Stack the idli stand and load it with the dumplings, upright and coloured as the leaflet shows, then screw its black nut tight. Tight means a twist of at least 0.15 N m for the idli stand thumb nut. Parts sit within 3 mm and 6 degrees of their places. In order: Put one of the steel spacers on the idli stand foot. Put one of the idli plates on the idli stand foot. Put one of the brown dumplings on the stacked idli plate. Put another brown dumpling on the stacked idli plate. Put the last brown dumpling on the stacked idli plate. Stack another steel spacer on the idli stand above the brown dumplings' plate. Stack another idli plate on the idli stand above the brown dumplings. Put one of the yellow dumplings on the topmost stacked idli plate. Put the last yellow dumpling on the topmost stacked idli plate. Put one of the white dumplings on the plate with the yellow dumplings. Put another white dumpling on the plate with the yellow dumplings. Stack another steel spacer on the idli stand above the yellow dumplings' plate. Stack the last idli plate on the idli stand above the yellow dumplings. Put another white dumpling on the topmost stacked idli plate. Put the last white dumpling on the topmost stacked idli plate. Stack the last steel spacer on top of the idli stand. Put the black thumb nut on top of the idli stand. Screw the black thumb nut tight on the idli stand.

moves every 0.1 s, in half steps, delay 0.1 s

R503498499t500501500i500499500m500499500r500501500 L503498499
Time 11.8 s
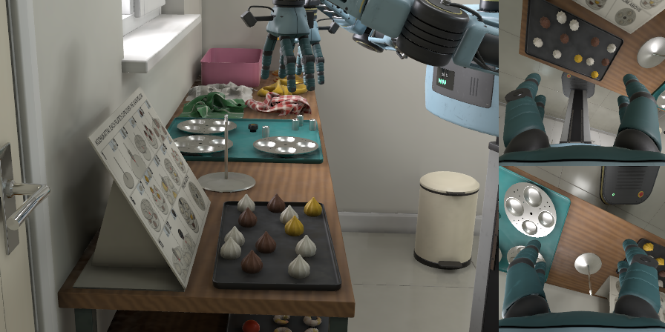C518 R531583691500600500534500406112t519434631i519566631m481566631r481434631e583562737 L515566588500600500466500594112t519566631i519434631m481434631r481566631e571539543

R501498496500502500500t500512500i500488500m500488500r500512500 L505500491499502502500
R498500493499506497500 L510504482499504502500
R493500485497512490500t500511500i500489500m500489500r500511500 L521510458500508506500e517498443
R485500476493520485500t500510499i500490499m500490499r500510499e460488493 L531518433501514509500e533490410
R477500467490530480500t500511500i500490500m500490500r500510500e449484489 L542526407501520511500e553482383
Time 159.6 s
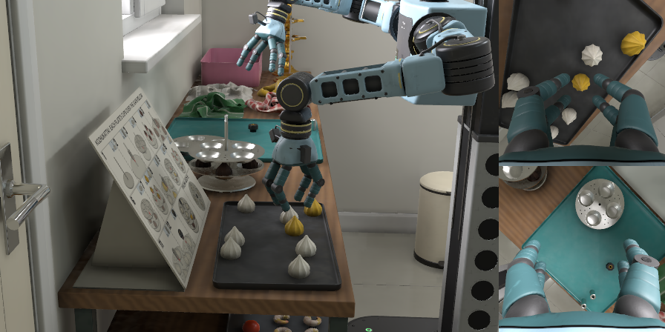C518 R508589758471592473435502576112t518434631i519566631m481566632r481434631e584552816 L520629588499600502589500545032t519524631i519476631m481475631r481524631e592556565

R527498606509526492500
R520514577506520494500
R513524549
R509520524
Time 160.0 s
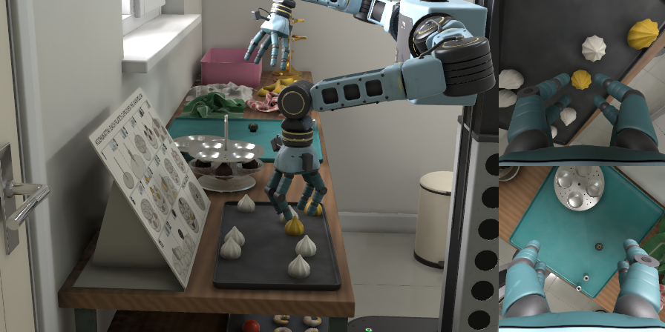C518 R511588774471594480446501584112t518434631i519566631m481566632r481434631e594553818 L521631586500600500590500545033t519525631i519475631m481475632r481525631e592556565

R505512510
R503504503502502501500
hold
R502500501
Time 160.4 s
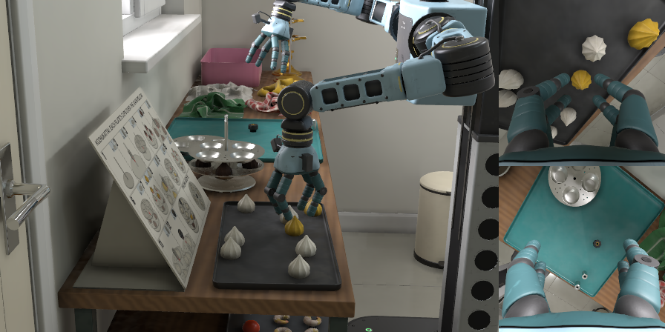C518 R511591776471594482447500585112t518434631i519566631m481566632r481434631e595554819 L521632586500600500590500545033t519525631i519475631m481475632r481525631e592556565

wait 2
L501506498
L501516498
L501530498500498500500
L503540499
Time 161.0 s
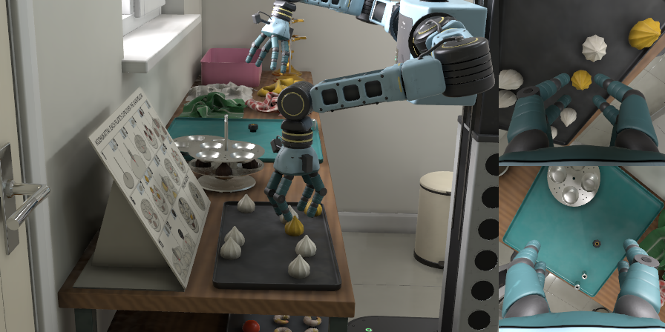C518 R511591776470594482448500585112t518434631i519566631m481566632r481434631e595554819 L521632586500600500590500545033t519525631i519475631m481475632r481525631e592557565

L503540499
L503532499500500500500
L503520499
hold
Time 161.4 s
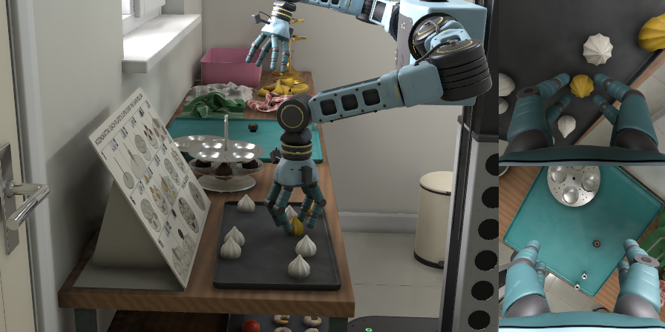C518 R511591776470594482448500585112t518434631i519566631m481566632r481434631e595554819 L521638586500600500589500545033t519525631i519475631m481475632r481525631e590558565

L502504501
Lt500494500i500506500m500507500r500494500
Lt500488500i500512500m500513500r500488500
Lt500488500i500512500m500513500r500487500
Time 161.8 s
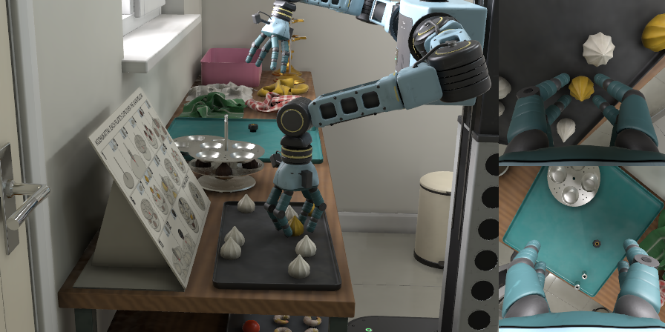C518 R511591776470594482448500585112t518434631i519566631m481566632r481434631e595554819 L521640586500600500589500545032t519524631i519476631m481476632r481524631e590559565

Lt500498499i500503499m500504499r500497499
Lt500497498i500506497m500507497r500494497
Li500506497
Li500504498m500505498r500495498
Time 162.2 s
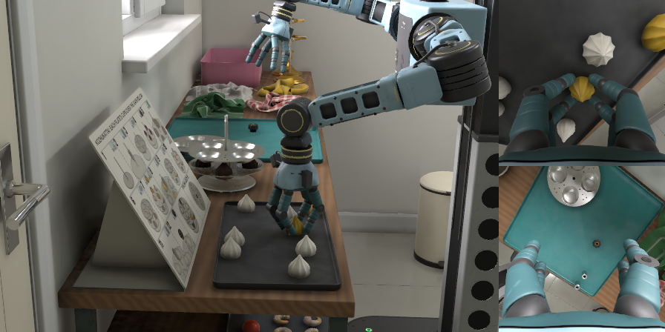C518 R511591776470594482448500585112t518434631i519566631m481566632r481434631e595554819 L521640586500600500589500545017t519517631i519483631m481484632r481517631e590559565

Li500503499r500496499
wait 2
L502486501
L502470501
L500444506
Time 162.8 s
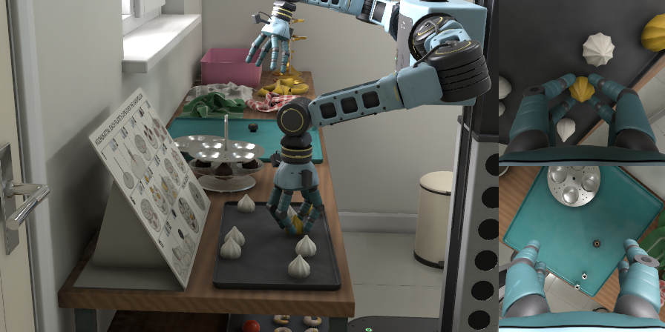C518 R511591776470594482448500585112t518434631i519566631m481566632r481434631e595554819 L521639586500600500589500545016t519516630i519484630m481485631r481516631e590558565

L497422516500504500500
L490414541500510500500
L482418570500516500500i500504499m500505498
L477430598500522500500i500505498m500506497r500495498
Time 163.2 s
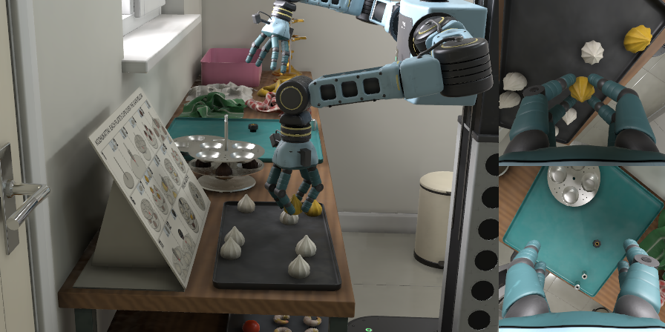C518 R512591776470594482448500585112t518434631i519566631m481566632r481434631e595554819 L520628589500600500590500543016t519516630i519484630m481485631r481516631e591557565

L471440617500524500500t500496499i500506498m500507497r500494498
L469446629500528500500e413528525
L468448633500528500500e404528535
L468448633500530500500
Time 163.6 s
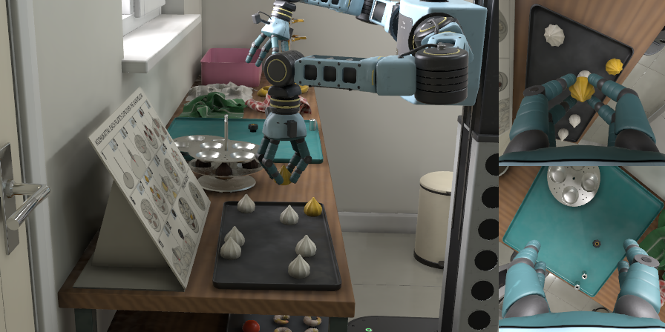C518 R511591776471594482448500585112t518434631i519566631m481566632r481434631e595554819 L515619607500600500595500530015t519516630i519484630m481485630r481516631e583561567

L468450633500530500500t500498499i500503499m500504499r500496499
L468450633500530500500
L467450635502530501500
L467450635502530501500
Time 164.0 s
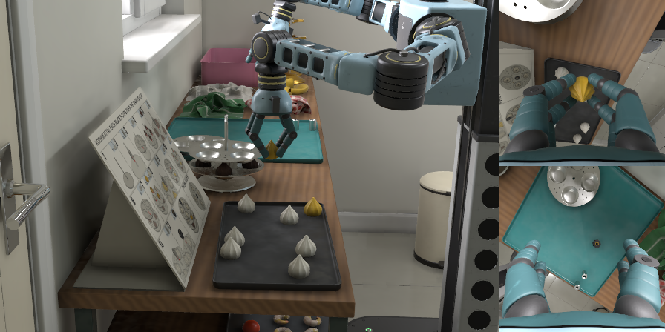C518 R511591776471594482448500585112t518434631i519566631m481566632r481434631e595554819 L509611627500600499599500515015t519516630i519484630m481485631r481516631e567564574

L469450635502530501500
L469452633502530501500
L469450633502528501500e415476600
L469450633502528501500t499497499i500504499m500505498r500495498e423454603
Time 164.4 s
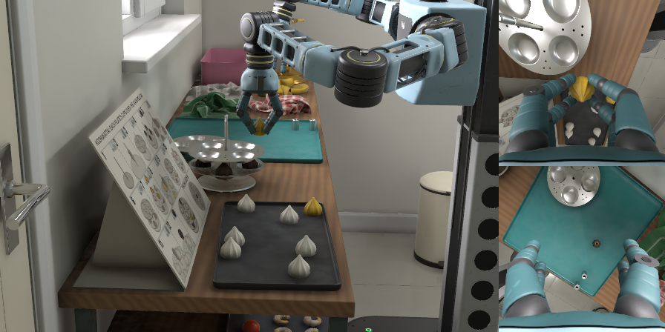C518 R511591776471594482448500585112t518434631i519566631m481566632r481434631e595554819 L503603648501600500600499499015t519516630i519484630m481485631r481516631e551566587

L468452631499528502500t499496499i500505499m500506498e432444606
L470466619499526502500i500506499m500507498r500494498e444452601
L476484602501524503500t500496499
L483520575501518503500
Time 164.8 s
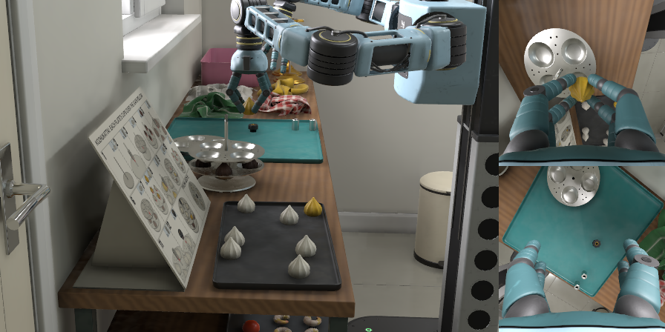C518 R511591776470594482448500585112t518434631i519566631m481566632r481434631e596553819 L499597666501600500599499486015t518516630i519484630m481485631r481515630e539559603

L488552547
L494582523
L497596508
L502586501
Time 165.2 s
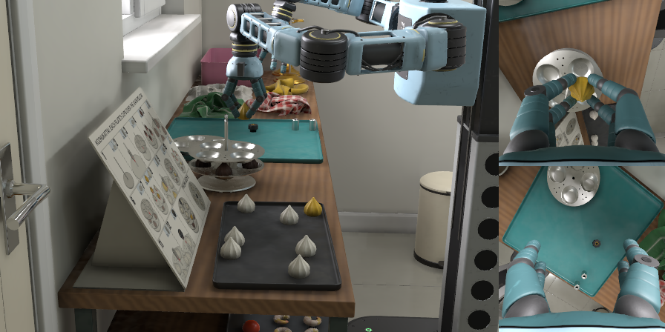C518 R511591776470594482448500585112t518434631i519566631m481566632r481434631e595554819 L496603676501600499598499478015t519516630i519485631m481485631r481515630e535559612

L503566499
L503540499
Lt500497499i500504498m500505498r500495498
Lt500498500i500503499m500504499r500497499
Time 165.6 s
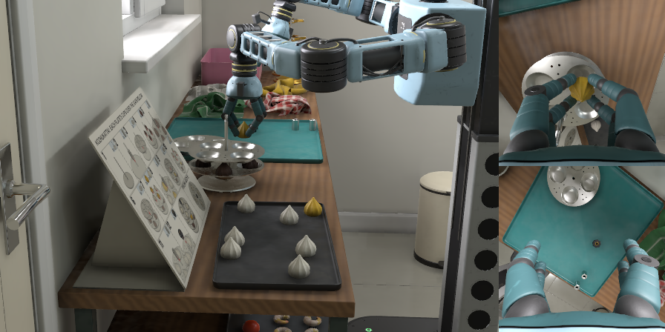C518 R511591776470594482448500585112t518434631i519566631m481566632r481434631e596554819 L496614676500600500598500478015t519516630i519485631m481485631r481515630e536564611

hold
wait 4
L501498496
L502498494
hold
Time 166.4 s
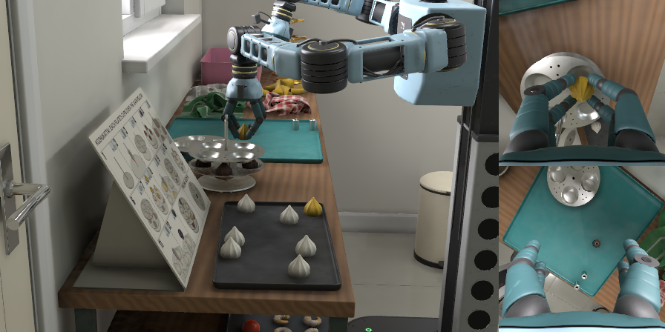C518 R511591776470594482448500585112t518434631i519566631m481566632r481434631e596554819 L496616676500600500598500478015t519516631i519484631m481485631r481516630e536565611

hold
hold
hold
L501510496
L502522494500502500500
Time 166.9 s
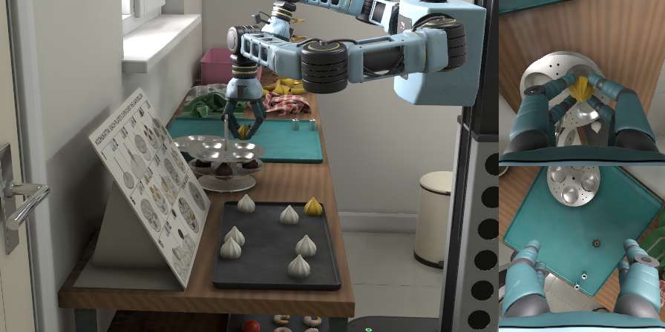C518 R511591776470594482448500585112t518434631i519566631m481566632r481434631e596554819 L496615676500600500598500478015t519516631i519484631m481485631r481516630e536565611

L502532494
L502534494m500503499r500498499
L503526497t500499500i500501500m500501500r500499500
Lt500501500i500499500m500499500r500501500
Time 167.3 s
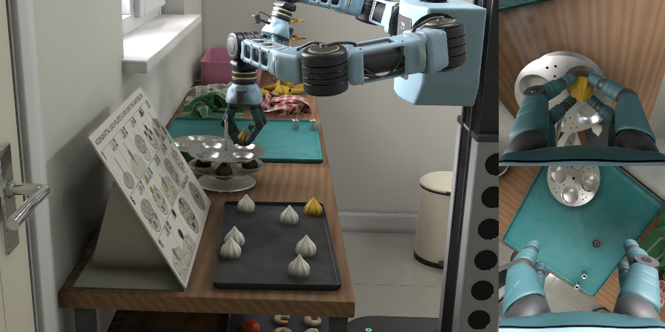C518 R511591776470594482448500585112t518434631i519566631m481566632r481434631e596554819 L496619675500600500597500477015t519516631i519484631m481485631r481516630e537566611

Lt500503500i500497500m500497500r500503500
hold
hold
Lt500503500i500497500m500497500r500502500
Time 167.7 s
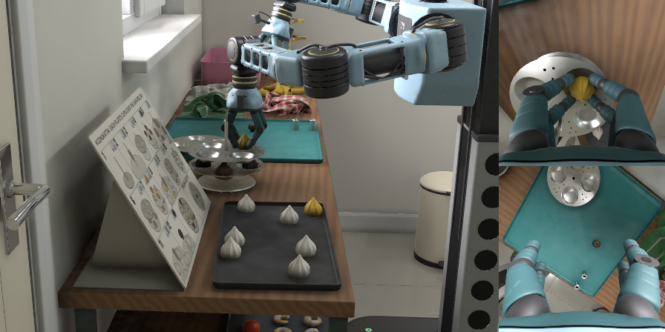C518 R511591776470594482448500585112t518434631i519566631m481566632r481434631e596554819 L496621675500600500597500477019t519518631i519482631m481483631r481518631e537567610

Lt500502500i500498500m500497500r500501500
Lm500496500
hold
hold
